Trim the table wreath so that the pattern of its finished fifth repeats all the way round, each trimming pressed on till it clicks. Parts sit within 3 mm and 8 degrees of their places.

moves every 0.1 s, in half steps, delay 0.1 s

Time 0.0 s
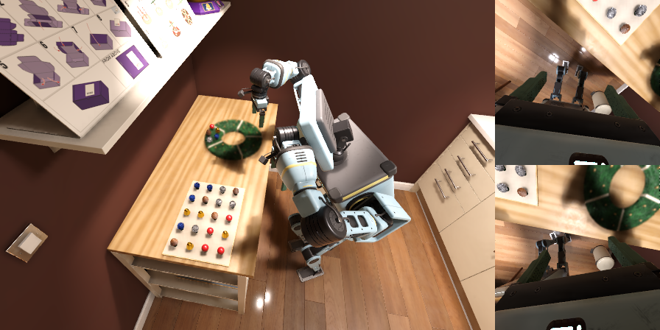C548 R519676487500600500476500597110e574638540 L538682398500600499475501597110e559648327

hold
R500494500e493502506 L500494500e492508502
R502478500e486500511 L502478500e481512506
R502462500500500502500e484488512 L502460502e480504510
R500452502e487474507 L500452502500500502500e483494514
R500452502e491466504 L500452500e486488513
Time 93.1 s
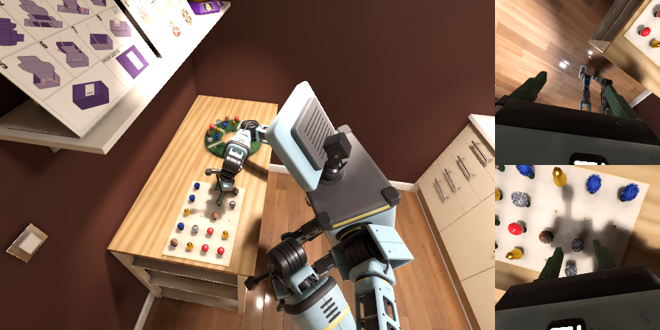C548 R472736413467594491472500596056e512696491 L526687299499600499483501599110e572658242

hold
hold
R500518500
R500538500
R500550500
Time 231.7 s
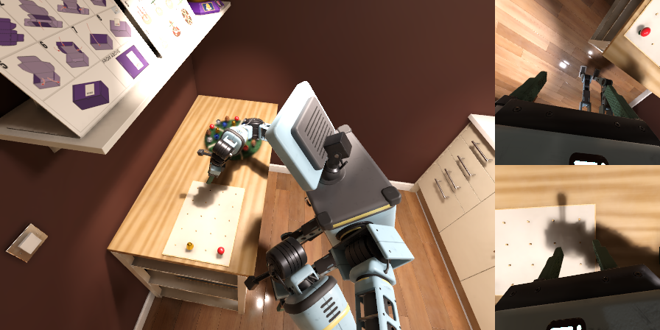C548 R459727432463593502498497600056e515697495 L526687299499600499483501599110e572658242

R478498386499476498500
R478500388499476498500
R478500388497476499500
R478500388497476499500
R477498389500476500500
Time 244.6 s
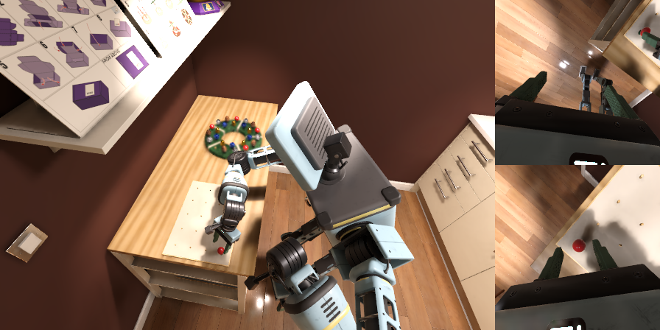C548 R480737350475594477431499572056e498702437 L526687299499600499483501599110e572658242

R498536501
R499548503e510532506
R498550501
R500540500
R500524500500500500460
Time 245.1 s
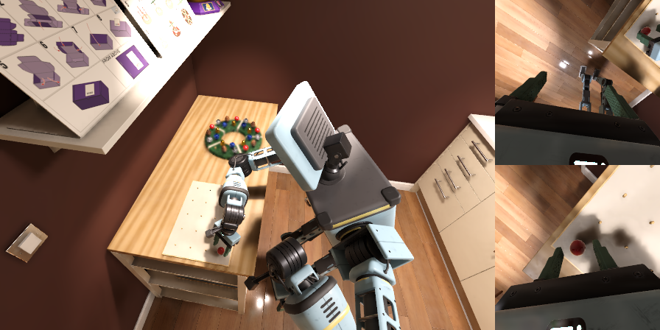C548 R479746350475594477431500572056e500707438 L526687299499600499483501599110e572658242

R500512500499500498460
R500506500500500500460
R500502500500500500460
R500502500500500500490
R500500500500500500490
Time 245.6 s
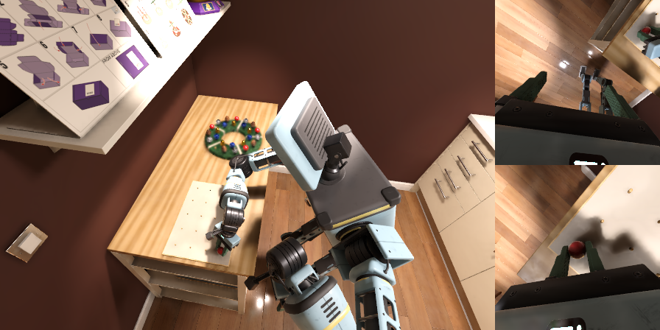C548 R479749350475594477431500572029e500709438 L526687299499600499483501599110e572658242

R500496500500500500490
R500476500500500500490
R501448502
R500422509500502500500
R499412521500506500500
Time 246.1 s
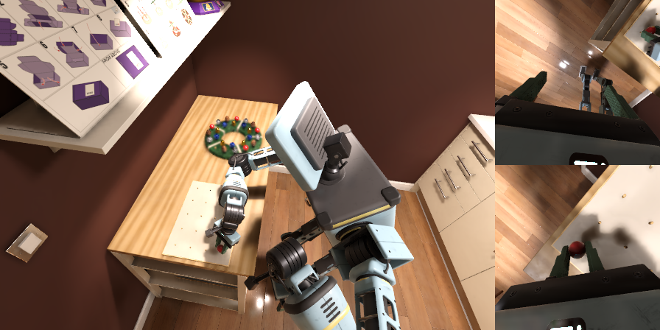C548 R479742350475594477431500572029e499706438 L526687299499600499483501599110e572658242

R496422542500510500500
R492444562500514500500e495482545
R488470584500518500500e502498564
R488488602500524500500
R488498611500526500500
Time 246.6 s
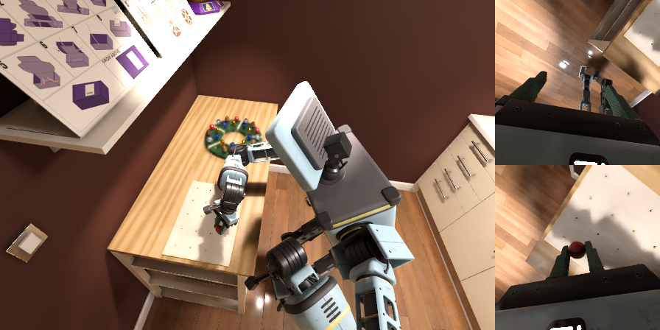C548 R477727366472594480441500581029e497699447 L526687299499600499483501599110e572658242

R488500611499526498500
R487502609501524497500
R486502612502524499500
R486500612500526500500
R488500611500526500500
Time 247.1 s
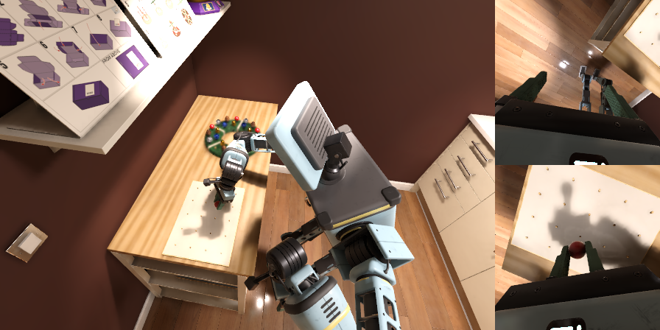C548 R474726397468594487461500592029e503699473 L526687299499600499483501599110e572658242

R488500611500526500500
R488502611500526500500
R487500609500524500500
R487500609500524500500
R486500612500526500500
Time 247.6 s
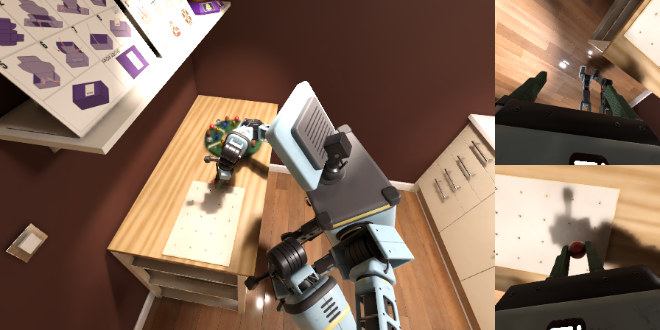C548 R470726427466594494484500599029e516697496 L526687299499600499483501599110e572658242

R486500612500526500500
R488502611502526499500
R488500611500526500500
R488500611500526500500
R488500611500524500500
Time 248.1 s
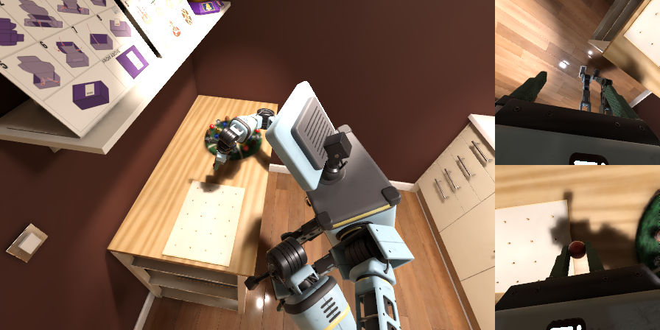C548 R466726457466594503508500600029e532691512 L526687299499600499483501599110e572658242

R486502612500524500500
R486500612500526500500
R487500609500526500500
R488500611500526500500
R488502611500526500500
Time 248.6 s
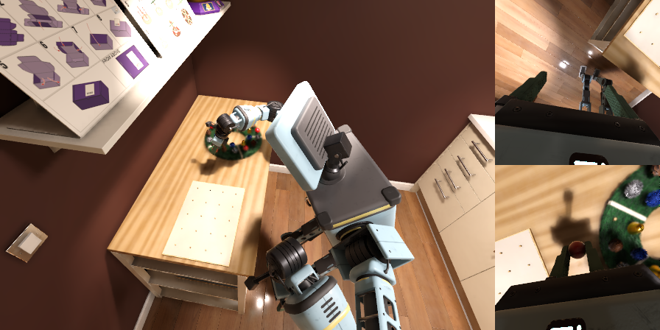C548 R463727487468594511531500595029e545684520 L526687299499600499483501599110e572658242

R488506606500524500500
R490520589500520500500
R491534569500516500500
R493544541500510500500
R496544520
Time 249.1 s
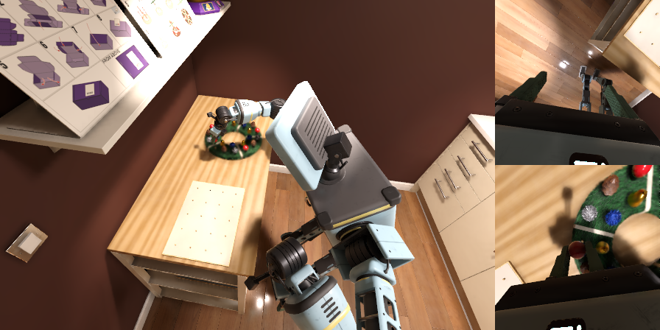C548 R460732511470594516549500587029e551682522 L527687299499600499483501599110e572658242

R499526507
R501508502
hold
R501500497
R499502498
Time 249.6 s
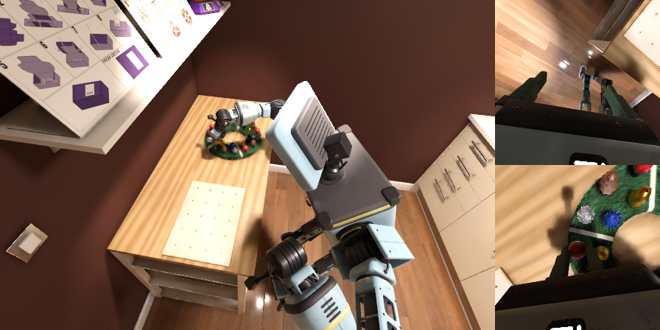C548 R460736513470594516549500587029e551682522 L527687299499600499483501599110e572658242

R499514498504502500500
R500526500506502499500
R500528500
R500522500502500499500
R500520500
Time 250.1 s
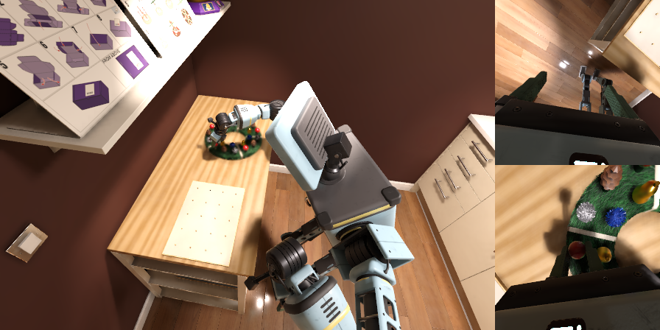C548 R460741512471594519550498587029e550684521 L526687299499600499483501599110e572658242

R498522501
R498520501
R498520501
R496520502
R496518502
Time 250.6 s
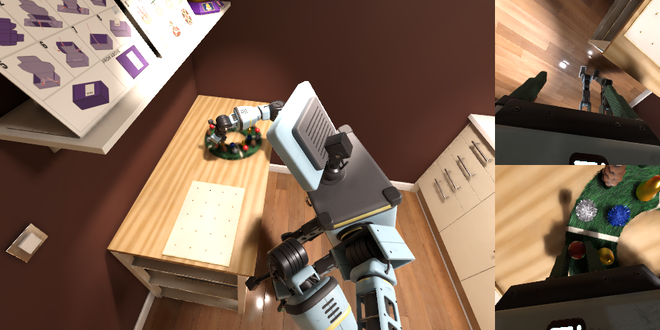C548 R460744512470593520550497587029e550685521 L527687298499600499483501599110e572658242

R498508501
R500498500
R500496500
hold
hold
hold
